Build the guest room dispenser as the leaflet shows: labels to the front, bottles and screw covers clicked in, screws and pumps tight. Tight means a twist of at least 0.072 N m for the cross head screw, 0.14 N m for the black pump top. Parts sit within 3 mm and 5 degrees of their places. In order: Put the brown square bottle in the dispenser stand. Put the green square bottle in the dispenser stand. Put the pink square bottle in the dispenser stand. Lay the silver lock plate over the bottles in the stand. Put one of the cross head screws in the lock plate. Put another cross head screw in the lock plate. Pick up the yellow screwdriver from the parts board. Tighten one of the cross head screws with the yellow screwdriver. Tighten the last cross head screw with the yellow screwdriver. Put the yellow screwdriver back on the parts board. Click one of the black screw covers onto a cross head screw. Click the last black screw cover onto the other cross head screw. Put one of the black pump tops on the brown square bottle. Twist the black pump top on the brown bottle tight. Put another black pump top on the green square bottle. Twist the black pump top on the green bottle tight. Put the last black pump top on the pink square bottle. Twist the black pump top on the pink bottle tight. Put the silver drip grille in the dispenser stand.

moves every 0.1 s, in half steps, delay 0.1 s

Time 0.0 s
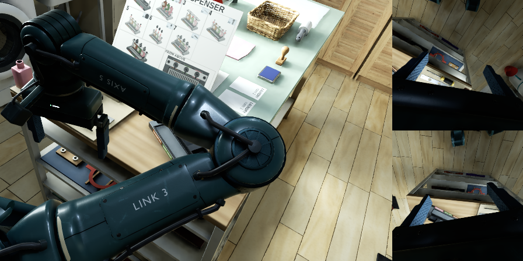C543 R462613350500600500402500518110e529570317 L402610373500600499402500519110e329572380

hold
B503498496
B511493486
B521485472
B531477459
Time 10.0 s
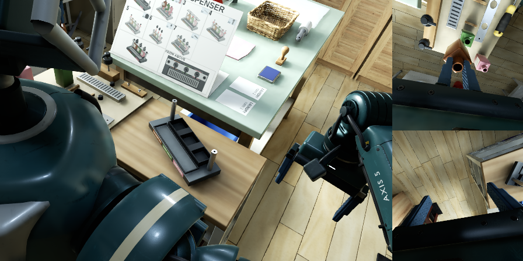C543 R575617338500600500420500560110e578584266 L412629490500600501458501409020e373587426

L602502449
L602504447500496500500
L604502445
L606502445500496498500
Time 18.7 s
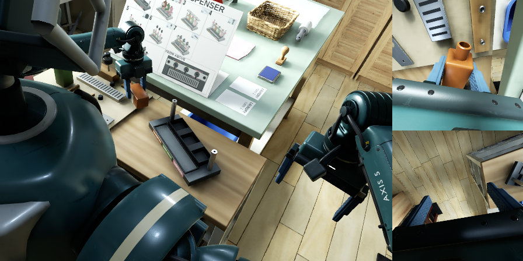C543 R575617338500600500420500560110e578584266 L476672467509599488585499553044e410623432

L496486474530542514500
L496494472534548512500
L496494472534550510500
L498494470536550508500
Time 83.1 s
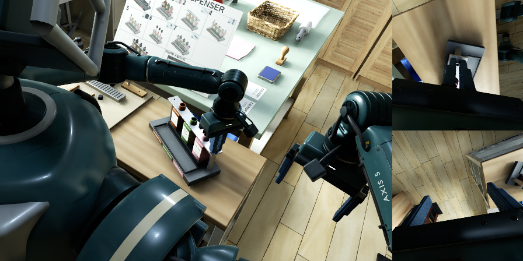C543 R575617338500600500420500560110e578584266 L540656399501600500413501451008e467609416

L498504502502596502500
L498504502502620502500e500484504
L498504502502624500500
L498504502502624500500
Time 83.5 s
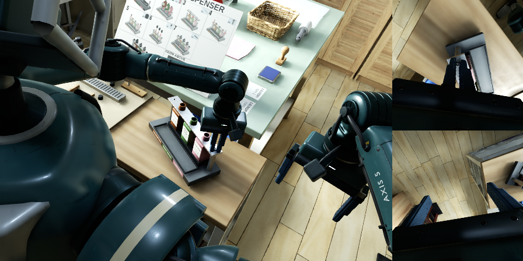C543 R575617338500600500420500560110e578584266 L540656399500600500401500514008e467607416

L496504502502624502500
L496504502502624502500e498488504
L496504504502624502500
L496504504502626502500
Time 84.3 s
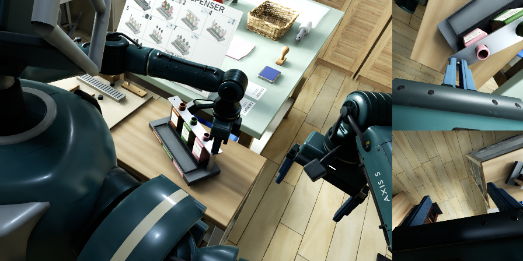C543 R575617338500600500420500560110e578584266 L540656399501600499532500595008e466603417

L496504506504624502500
L498504506502624502500
L498504506502624500500e500492502
L498504506504622500500
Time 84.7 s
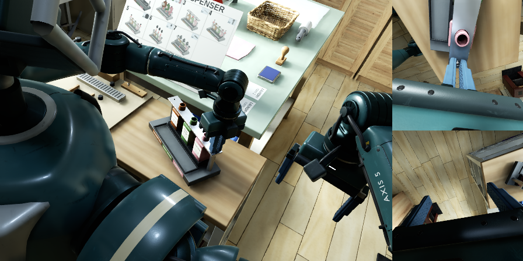C543 R574617338500600500420500560110e578584266 L540656399500600499594500535008e467602417

L498504506504624500500
L498504506502624500500
L498504504502624500500e500492502
L500506504504624500500
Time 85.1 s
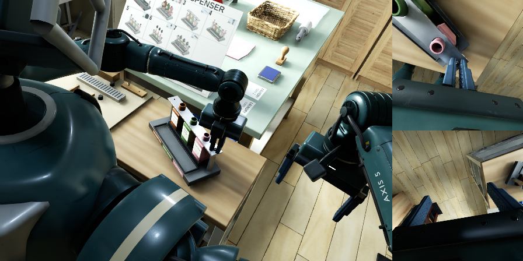C543 R575617338500600500420500560110e578584266 L540656399501600499586499449008e467601418

L500506504504624500500
L500506504502624500500
L500506504502616500500e502496500
L500504504502576500500
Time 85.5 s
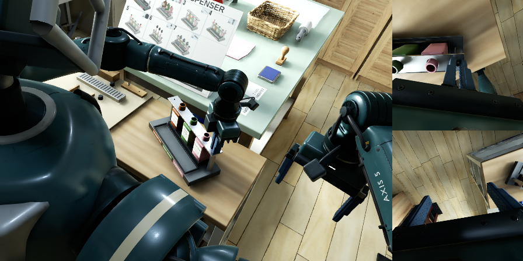C543 R574617338500600500420500560110e578584266 L540656399501600499518499402008e467600418

L500504504502532500500
hold
hold
hold
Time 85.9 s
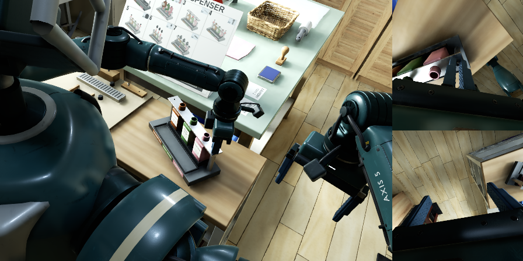C543 R574617338500600500420500560110e578584266 L540656399500600500494500400008e467599418

L500502504500500500512
hold
hold
hold
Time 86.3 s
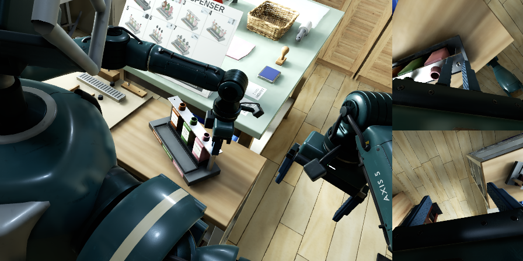C543 R575617338500600500420500560110e578584266 L540657399500600500494500400020e467599418

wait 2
L500494500
L500486500
L498472500500498500500
L498464502500496500511
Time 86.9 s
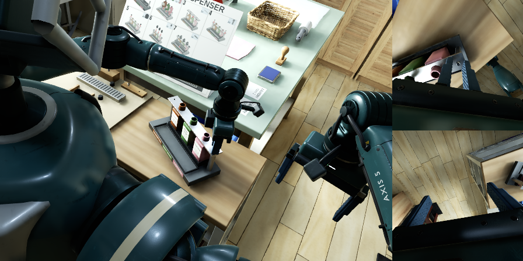C543 R575617338500600500420500560110e578584266 L540655399500600500494500400020e467598418

L492462510500486500500
L482470522500472500500
L468480538500452500500
L458490552500434500500e454492536
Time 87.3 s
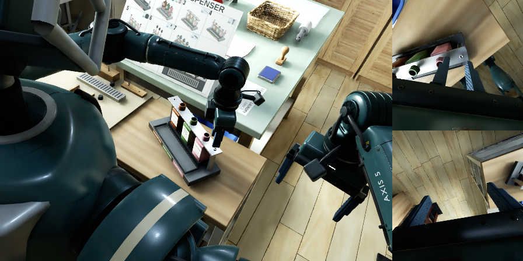C543 R575617338500600500420500560110e578584266 L538648401501600500504500400031e465595420

L450498560498422500500e450494538
L446502566498414502500
L445504568498410502500
L445504568500410500500
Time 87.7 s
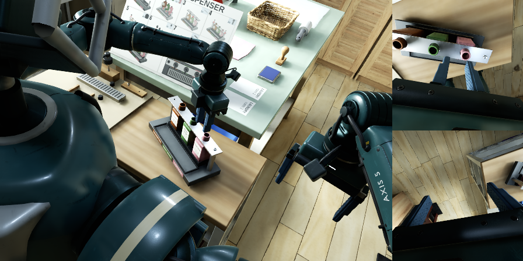C543 R575617338500600500420500560110e578584266 L528647413501600500554500416031e454594427

L445504570500410500500
L445504570500410500500
L445506568498408500500e440498522
L444504566498410500500
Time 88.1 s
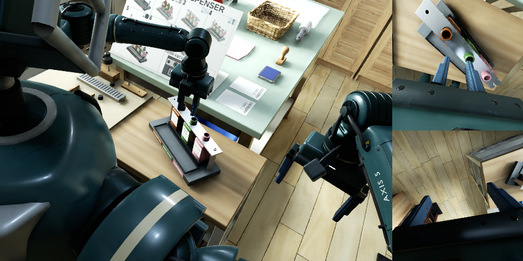C543 R575617338500600500420500560110e578584266 L517648428501600500594500466031e441596434

L447504568498410500500
L445506570500412502500
L445510570500410502500
L445514568498410500500
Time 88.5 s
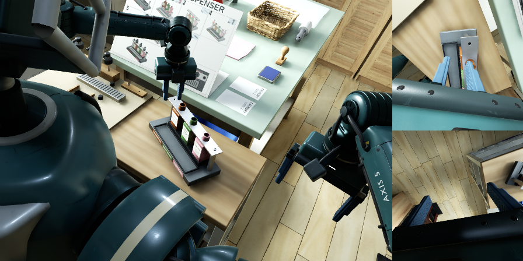C543 R575617338500600500420500560110e578584266 L505649442500600500595500530031e430596437

L447516568498410500500e452504504
Re500498500 L447516568500412500500e458500504
L445518570500410500500
L445520568500410500500
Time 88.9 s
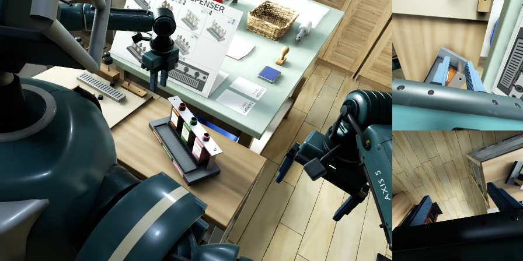C543 R575617338500600500420500560110e578583266 L494652456500600500558500582031e420597438

L445516570500410500500
L445518568500412500500
L445518568498410500500e480502500
L447518568498410500500
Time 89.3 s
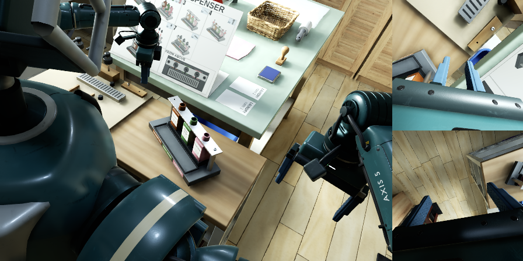C543 R575617338500600500420500560110e578584266 L482656470500600500497500600031e414599438

L449518566500414500500
L450524560500420500500
L460534550500436500500
L470544538500454500500
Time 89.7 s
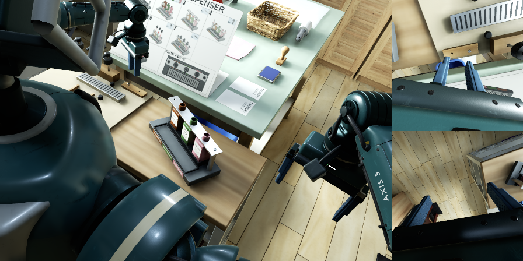C543 R575617338500600500420500560110e578584266 L471660484500600499439501579031e411601438

L484550522502472500500
L492548510
L500536502500496500500
L500524500500500500500
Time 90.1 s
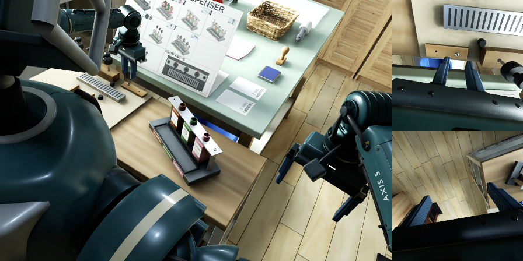C543 R575617338500600500420500560110e578584266 L466671489500600500422500563031e413606437

hold
hold
L500500500
hold
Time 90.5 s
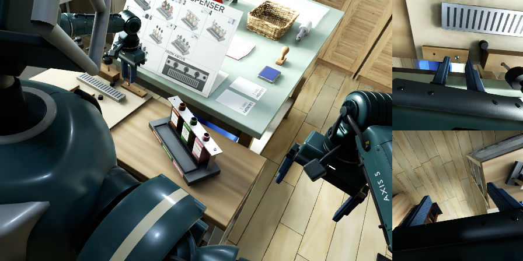C543 R575617338500600500420500560110e578584266 L466673489500600500422500563031e413606437

hold
L500504498
L500506496500500500492
L502512496
L502518496500500500493
L502520498
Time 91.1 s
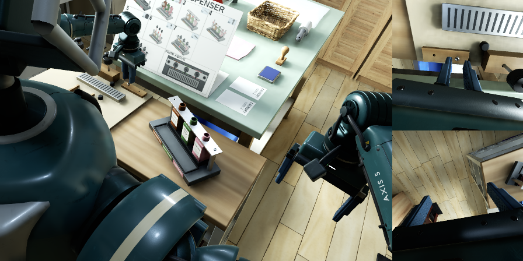C543 R575617338500600500420500560110e578584266 L466674489500600500422500563023e413607437

L500518500
L500514500
L500510498
hold
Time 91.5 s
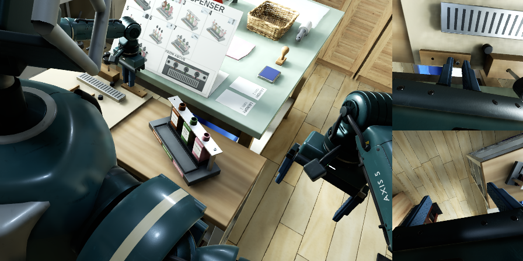C543 R575617338500600500420500560110e578584266 L467678488500600500422500563019e414609437

L500502500
hold
L500500500500500500492
hold
hold
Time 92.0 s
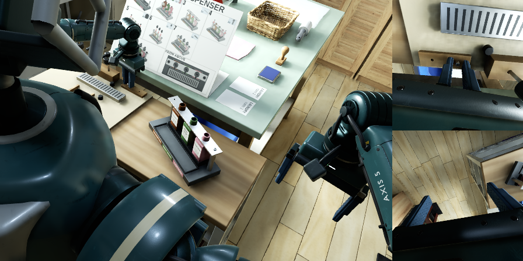C543 R575617338500600500420500560110e578584266 L467678488500600500422500563018e414609437

L500500500500500500496
hold
L500500500500500500497
hold
L500500500500500500497
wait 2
L500496500e500490502
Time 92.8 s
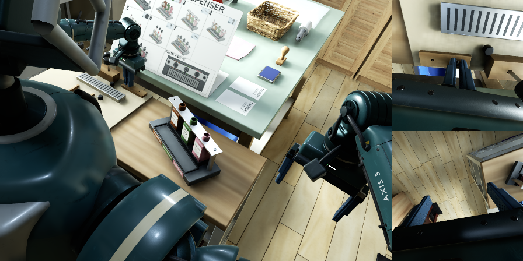C543 R575617338500600500420500560110e578584266 L467678488500600500422500563008e414609437

L500490500
L500482500
L500474500
L500458500
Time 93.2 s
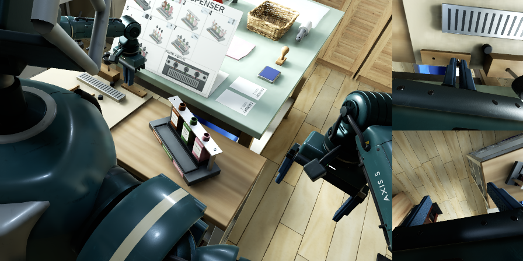C543 R575617338500600500420500560110e578584266 L467675488500600500422500563008e413607437

L502446498500496500500
L514438488500484500500
L528438474498470500500
L548444454498452500500
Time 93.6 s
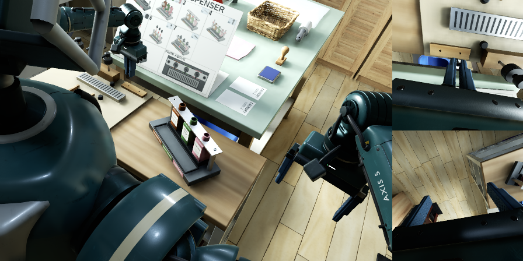C543 R574617338500600500420500560110e578584266 L468665487500600500418500557008e411603438

L564456438498434500500
L577466427498422500500e526486500
L579472425498416500500
L581472421498412500500
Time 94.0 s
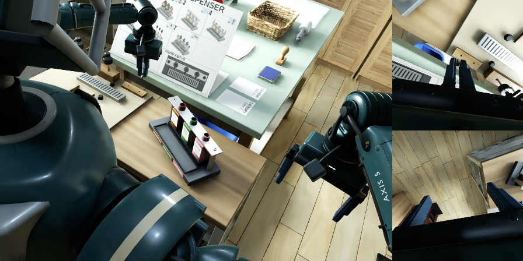C543 R575617338500600500420500560110e578584266 L482656474500600500401500512008e415600438

L583474421498412500500
L581476423498412500500
L579478425500416498500e558492492
L566484437500430500500e548492490
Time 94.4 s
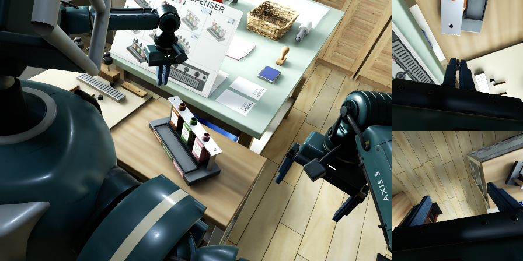C543 R575617338500600500420500560110e578584266 L499650458500600500412500452008e426599437

L550494452498446500500e542498490
L532502472498464500500e526504492
L516506486500482498500e512500498
L506504494500494498500e502502500
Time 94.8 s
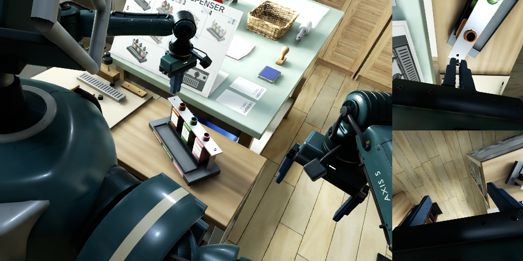C543 R575617338500600500420500560110e578583266 L509649449500600500434500425008e435598435

hold
L500500500
hold
hold
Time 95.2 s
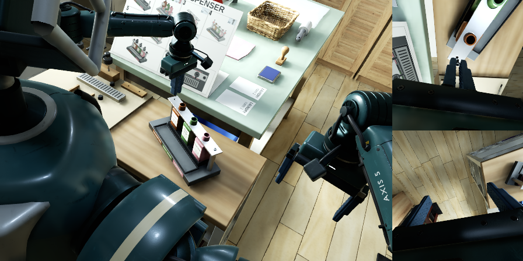C543 R575617338500600500420500560110e578584266 L509650449501600500435500424008e435599435

hold
L500504500
L500508502
L500512502
L502514502
L500514500
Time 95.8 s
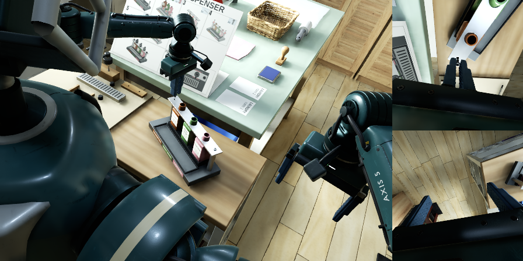C543 R575617338500600500420500560110e578584266 L509651449501600500435500424008e435599435

L500512500
L498508500
L500504502
L500502502
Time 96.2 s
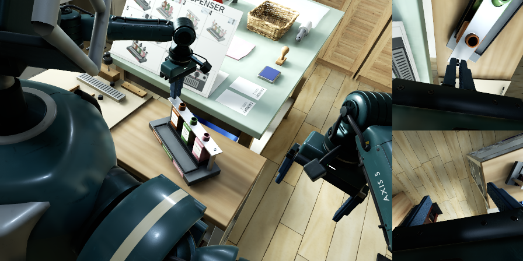C543 R575617338500600500420500560110e578584266 L509654449501600500434500424008e435601435

hold
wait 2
L500502500
L500506500
L500510500
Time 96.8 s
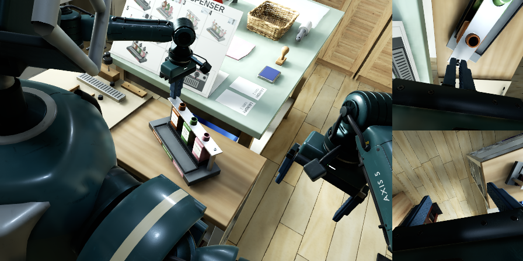C543 R575617338500600500420500560110e578584266 L509654449501600500434500424008e435601435

L500512500
L498512500
L500508500
hold
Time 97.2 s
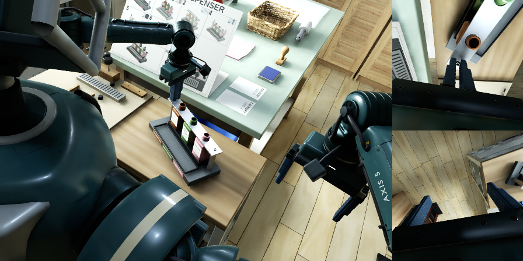C543 R575617338500600500420500560110e578584266 L509656449501600500434500425008e435602435

hold
hold
L500504502502548502500
L500504502502596502500
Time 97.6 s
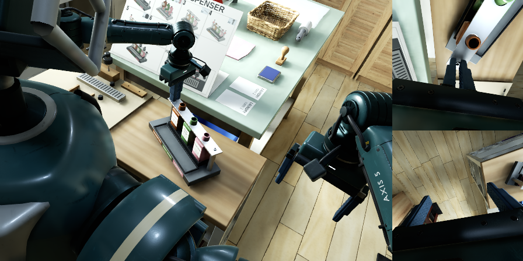C543 R574617338500600500420500560110e578584266 L509656449500600500426500432008e435602435

L498504500502620500500e498492502
L498504500500620500500
L498504500502624500500
L498504500502624502500
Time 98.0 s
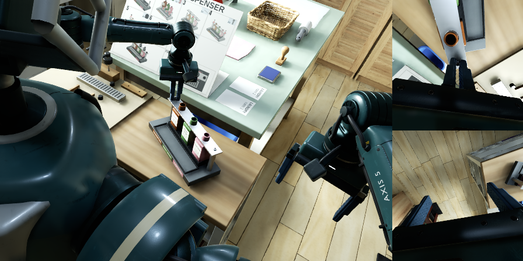C543 R575617338500600500420500560110e578584266 L509656449501600500400501500008e435601435

L498504500502622502500e498496500
L498504500502622502500
L498504500502622502500
L496504502502622502500e498496500
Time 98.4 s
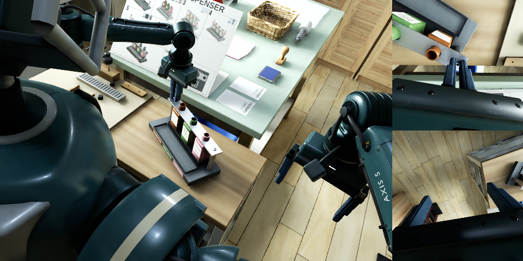C543 R575617338500600500420500560110e578584266 L509656449501600500436500577008e435600435

L496504502502622502500
L496504502502622502500
L496504502502622502500e502494502
L496504502502622502500
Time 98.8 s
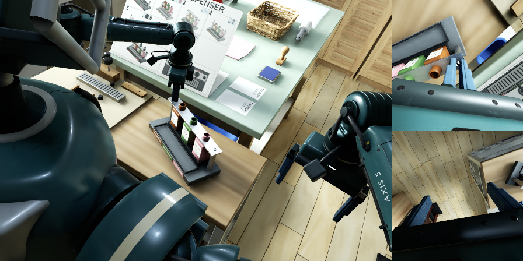C543 R575617338500600500420500560110e578583266 L509656449501600500517500599008e435600435

L496504502502624502500
L496504504502622502500
L496504504502620502500e502492500
L498504504504622502500
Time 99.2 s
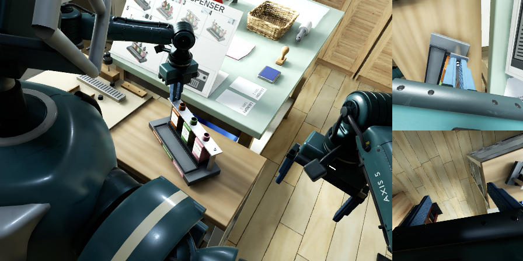C543 R575617338500600500420500560110e578584266 L509656449501600499586500551008e435599435

L498504504504622500500
L498504504502622500500
L498504504502622502500e502494500
L498504504502622502500
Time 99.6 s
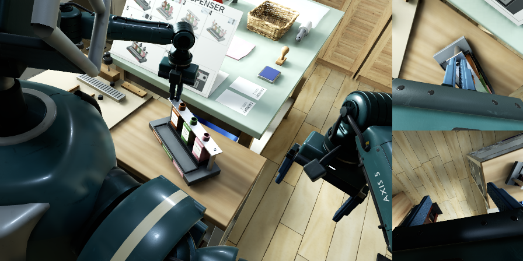C543 R575617338500600500420500560110e578584266 L509656449501600499594499466008e435598435

L498504504502622500500
L498504504502614500500
L500504504502574500500
L500504502502530500500
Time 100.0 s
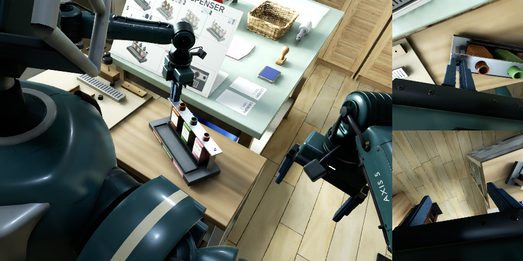C543 R575617338500600500420500560110e578584266 L509656449500600499540499408008e435598435

hold
hold
L500504502500498500512
hold
